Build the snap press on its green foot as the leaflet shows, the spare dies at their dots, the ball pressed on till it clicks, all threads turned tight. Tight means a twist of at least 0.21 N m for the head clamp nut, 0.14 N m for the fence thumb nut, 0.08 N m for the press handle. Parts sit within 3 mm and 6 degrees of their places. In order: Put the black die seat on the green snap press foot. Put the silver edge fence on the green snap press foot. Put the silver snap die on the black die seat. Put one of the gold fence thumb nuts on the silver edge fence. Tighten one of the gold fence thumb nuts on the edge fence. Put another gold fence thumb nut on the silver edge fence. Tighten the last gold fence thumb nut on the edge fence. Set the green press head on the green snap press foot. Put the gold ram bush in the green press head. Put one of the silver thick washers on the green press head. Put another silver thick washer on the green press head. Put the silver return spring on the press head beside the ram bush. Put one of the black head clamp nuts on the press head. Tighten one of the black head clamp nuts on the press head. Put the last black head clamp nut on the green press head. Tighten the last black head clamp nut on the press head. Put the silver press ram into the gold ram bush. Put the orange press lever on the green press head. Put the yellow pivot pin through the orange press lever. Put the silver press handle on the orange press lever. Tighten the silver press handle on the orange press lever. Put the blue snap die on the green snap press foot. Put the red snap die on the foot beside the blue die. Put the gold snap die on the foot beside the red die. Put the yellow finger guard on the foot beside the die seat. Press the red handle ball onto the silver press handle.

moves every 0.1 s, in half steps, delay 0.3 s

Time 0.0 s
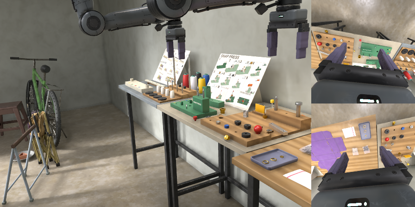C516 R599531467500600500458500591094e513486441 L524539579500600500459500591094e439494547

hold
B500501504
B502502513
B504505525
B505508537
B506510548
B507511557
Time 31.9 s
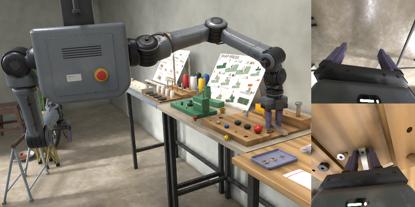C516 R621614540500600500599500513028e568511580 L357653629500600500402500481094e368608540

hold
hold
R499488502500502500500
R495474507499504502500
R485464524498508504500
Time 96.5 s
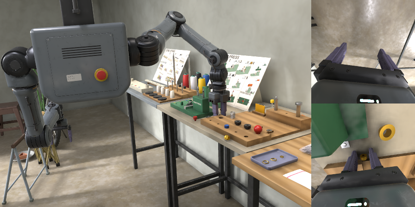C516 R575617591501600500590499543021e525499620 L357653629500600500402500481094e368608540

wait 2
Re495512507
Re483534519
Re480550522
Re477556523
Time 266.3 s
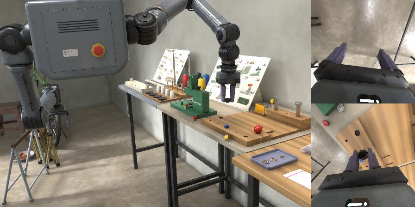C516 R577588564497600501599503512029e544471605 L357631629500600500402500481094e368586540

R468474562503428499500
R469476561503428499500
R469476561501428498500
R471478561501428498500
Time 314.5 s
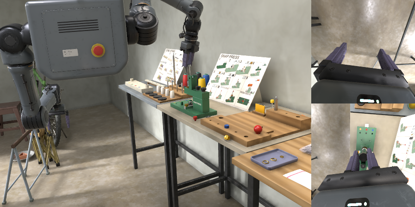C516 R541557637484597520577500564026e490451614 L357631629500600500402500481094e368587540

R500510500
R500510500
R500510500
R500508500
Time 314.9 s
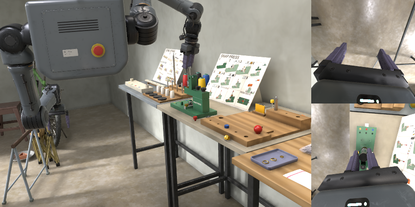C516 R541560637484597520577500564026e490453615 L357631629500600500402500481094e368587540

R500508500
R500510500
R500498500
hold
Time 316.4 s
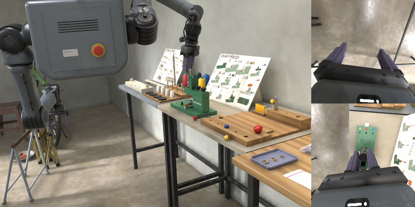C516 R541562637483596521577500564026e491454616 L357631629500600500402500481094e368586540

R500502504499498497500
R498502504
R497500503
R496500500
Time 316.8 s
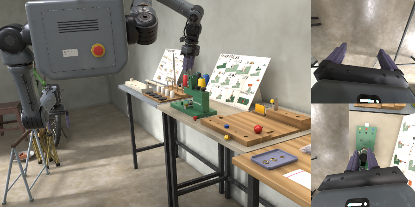C516 R541562638484597520577500564026e491454616 L357631629500600500402500481094e368587540

R496500498
R497498497
R500498496
R502500496
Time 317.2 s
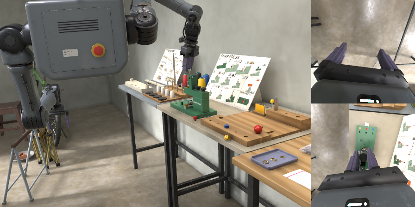C516 R541562638484597520576499564026e490454616 L357631629500600500402500481094e368587540

R503500499
R502500501
R501504503
R501508503
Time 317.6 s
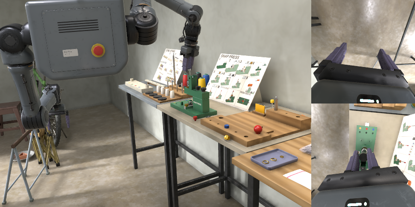C516 R541562637484597520576499564026e491454616 L357631629500600500402500481094e368587540

R500508500
R500508500
R500510500
R502510501
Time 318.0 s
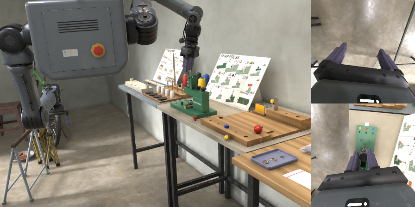C516 R541564637484597520576500564026e491455617 L357631629500600500402500481094e368587540

R500510500
R500508500
R500508500
R500510500
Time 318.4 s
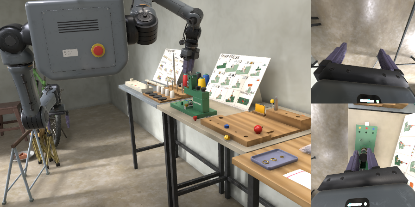C516 R541566637484597520576499564026e492457618 L357631629500600500402500481094e368586540

R500510500
R500510500
R500510500
R500508500
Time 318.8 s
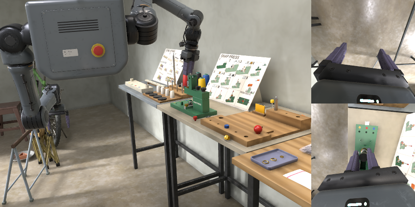C516 R541569637484597520576499564026e492458619 L357631629500600500402500481094e368587540

R500508500
R500510500
R500510500
R500510500
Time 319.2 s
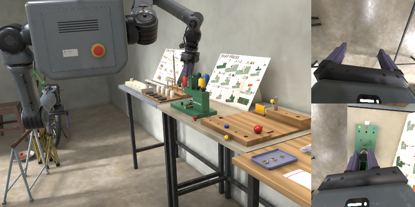C516 R541571637484597520576499564026e493460620 L357631629500600500402500481094e368586540

R500510500
R500508500
R500508500
R500510500
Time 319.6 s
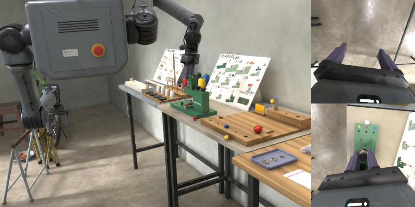C516 R541573637484597520576499564026e493461621 L357631629500600500402500481094e368587540

R500510500
R502508501
R500504500
R500502500
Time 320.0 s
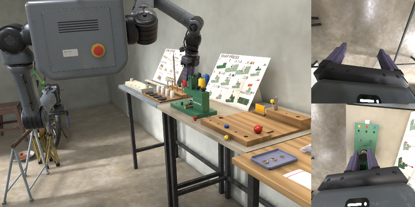C516 R541576637484597520576499564026e494463621 L357631629500600500402500481094e368587540

hold
hold
R500500500
hold
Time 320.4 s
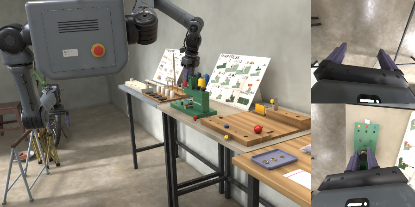C516 R541576637484597520576499564026e494463622 L357631629500600500402500481094e368586540

hold
hold
hold
hold
hold
hold
R500500500500500500511
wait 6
R500488500
R502474501500502500500
R510460502499508502500
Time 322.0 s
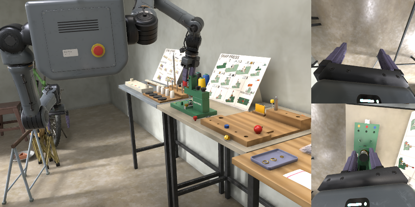C516 R541576637484597520576499564037e494463622 L357631629500600500402500481094e368586540

R525452502498518504492
R552454490493532506500
R580460472490544509500
R599484459488552508500
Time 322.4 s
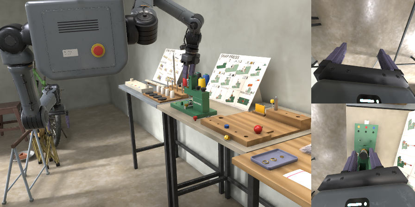C516 R543570638484597520579500561037e494458619 L357631629500600500402500481094e368586540

R609512448487554505500e592506484
R607532440485554504500e595518483
R606540440486552502500e592528484
R604544439487550501500
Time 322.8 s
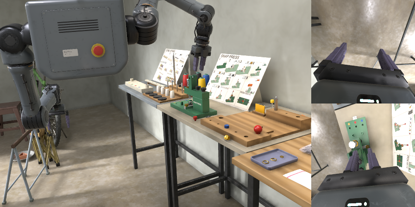C516 R561564631485597518595509529029e511457615 L357631629500600500402500481094e368586540

R602546438487550501500
R600548437487548499500
R600546437488548497500
R600546437490546498500
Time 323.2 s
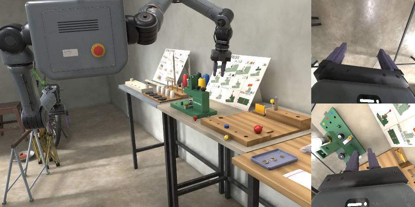C516 R585573617489599512599513488029e532464610 L357631629500600500402500481094e368586540

R598546436490546498500
R599546435488546497500
R600546437489544495500
R600544437492544494500
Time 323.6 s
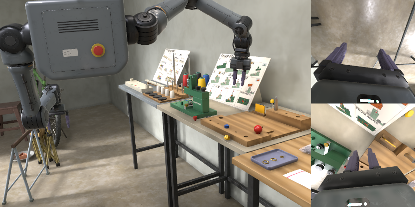C516 R607584603493600506587509452029e551474600 L357631629500600500402500481094e368586540

R599542435492544494500
R597542429493546495500
R593538428496546494500
R571532433498538495500
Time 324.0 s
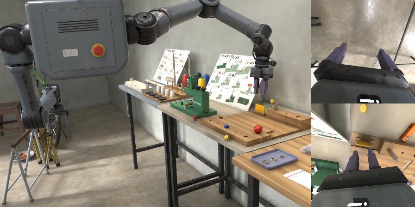C516 R630594588496600500565502424029e566488584 L357631629500600500402500481094e368586540

R546522446502530496500
R535518456502526496500
R529520460503522497500
R520518459503518499500
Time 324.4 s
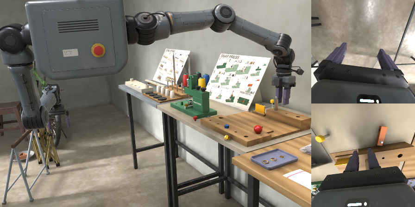C516 R647601572498600497538498408029e575503565 L357631629500600500402500481094e368586540

R512514459503516499500
R509504475
R505500493
R502500501500502500500
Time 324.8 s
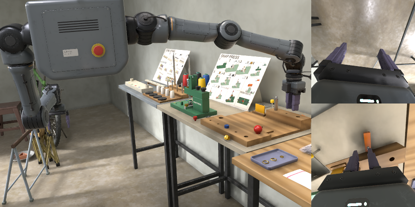C516 R653605563499600499522499402029e575520550 L357631629500600500402500481094e368586540

hold
hold
hold
R500500500
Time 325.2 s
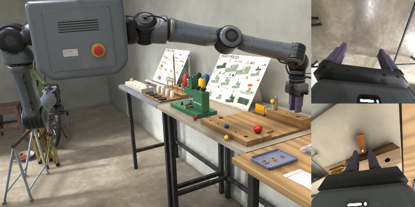C516 R653606561500600500519500402029e575520549 L357631629500600500402500481094e368586540

hold
R500506500
R500520500
R500532500500498500500
R502542501
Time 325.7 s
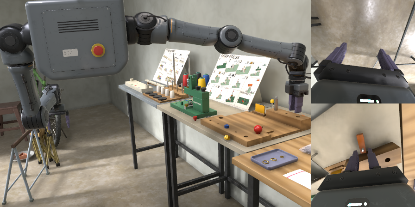C516 R653606561500600500519500402029e575521549 L357631629500600500402500481094e368586540

R502542501
R500530500
R502518501
hold
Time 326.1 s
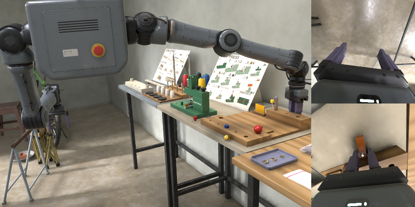C516 R653615561499600500520500402029e574525550 L357631629500600500402500481094e368586540

R500502500
hold
R500500500500500500471
hold
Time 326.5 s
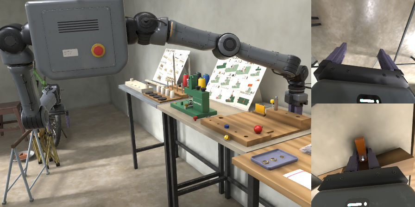C516 R653617561500600500520500402029e573527550 L357631629500600500402500481094e368586540

hold
hold
hold
hold
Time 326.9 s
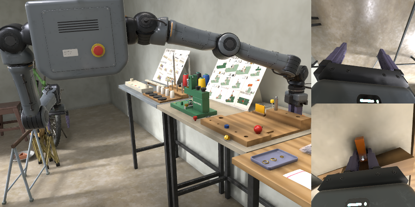C516 R653617561500600500520500402020e573527550 L357631629500600500402500481094e368586540

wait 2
R501486503501502498500
R501470507499504497500
R502450525499508497500
R498436543499514497500
R481430557498520499500
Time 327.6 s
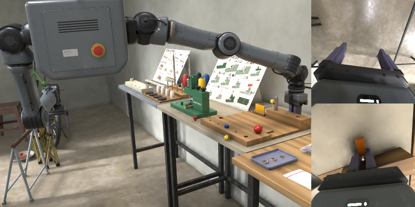C516 R653615561501600500519500402019e574523551 L357631629500600500402500481094e368586540

R463432564499526502500
R444436567498530504500e474398583
R424440567498532505500e463406584
R409444567499534506500e449402580
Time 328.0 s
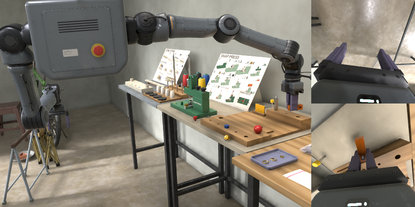C516 R652604570502600499509499400019e575506562 L357631629500600500402500481094e368586540

R403448566499534506500
R400452563498534505500
R398454562498534504500
R396458561499532502500
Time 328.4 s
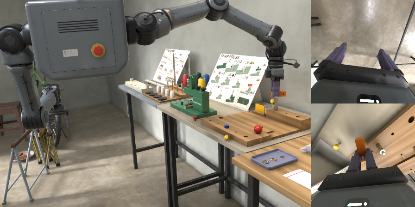C516 R633589586499600499481499402019e563478585 L357631629500600500402500481094e368587540

R396460561499532502500e424434543
R397460559499532502500
R395460559497532501500
R395462559497532501500
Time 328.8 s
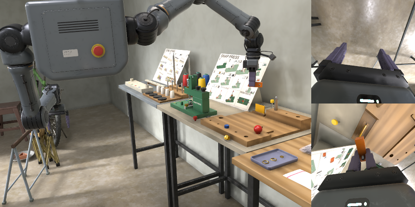C516 R610579600497600499456498410019e547461596 L357631629500600500402500481094e368587540

R395464559500532500500
R395464559501530498500
R393464558499530497500
R392468557498532499500
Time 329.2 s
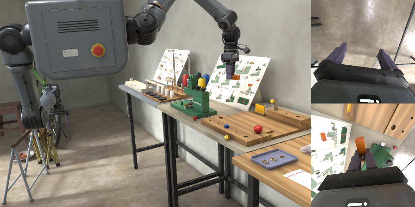C516 R587571613497600499435497424019e529448600 L357631629500600500402500481094e368587540

R392474557501530498500
R398482551501528498500e439472488
R405492546501526498500e438486501
R428504534501520498500e444502517
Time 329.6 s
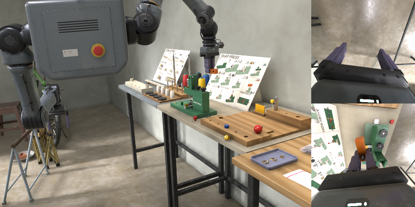C516 R563564626498600499419498442019e511439599 L357631629500600500402500481094e368587540

R456516520500512500500
R481518509500506500500
R497510503
hold
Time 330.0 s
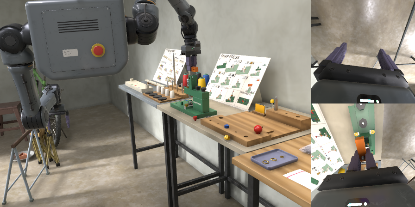C516 R544563634500600500410500457019e500438601 L357631629500600500402500481094e368586540

R499500502
hold
hold
hold
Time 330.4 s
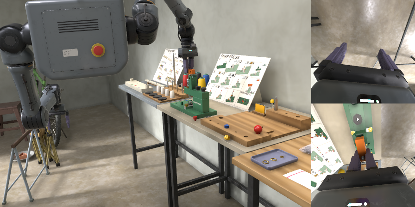C516 R543565635500600500409500458019e500439602 L357631629500600500402500481094e368586540

R502502501
R502506501500498500500
R502510501
R500510500
R500510500
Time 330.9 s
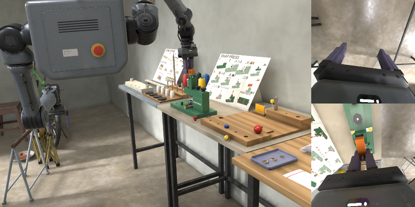C516 R543566635500600500409500458019e501440602 L357631629500600500402500481094e368586540

R500510500
R500510500
R500510500
R502510501
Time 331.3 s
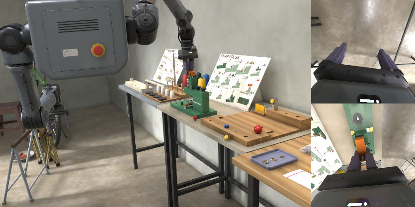C516 R543569635500600500410500457019e501441604 L357631629500600500402500481094e368586540

R502508501
R500508500
R500510500
R500508500
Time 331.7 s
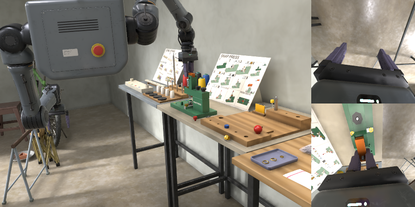C516 R543571635500600500409500458019e502443605 L357631629500600500402500481094e368586540

R500504500
R500502500
hold
hold
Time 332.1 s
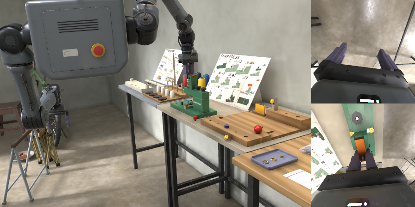C516 R543573635500600500409500457019e503444606 L357631629500600500402500481094e368586540

hold
R501500498
hold
R502502496500500500510
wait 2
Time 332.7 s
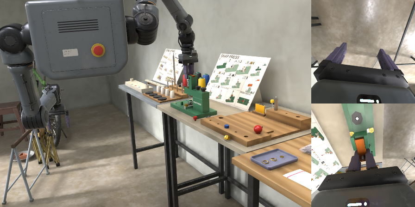C516 R543573635500600500410500457019e503444606 L357631629500600500402500481094e368586540

hold
hold
hold
R499496502
R499482502
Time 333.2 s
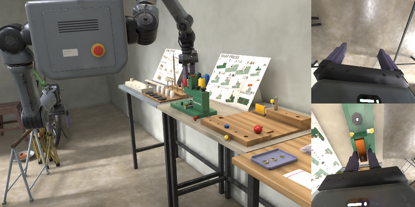C516 R543574635500600500409500457029e503444606 L357631629500600500402500481094e368586540

R498466504
R499458502
R504456500500500500505
R521460492501504503500
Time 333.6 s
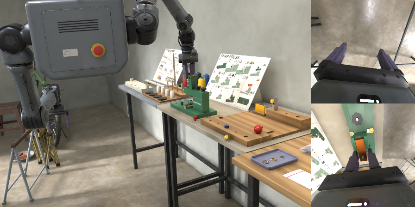C516 R543572635500600500410500457029e502443606 L357631629500600500402500481094e368586540

R543468482503510503500
R572488471505516504500
R594506461505520504500
R605520455505522502500
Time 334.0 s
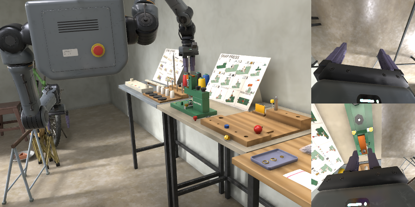C516 R546562634499600501408500460029e503437599 L357631629500600500402500481094e368586540

R610530455506522501500e594526485
R610536455508522501500
R608538454508522501500
R607540456506522501500
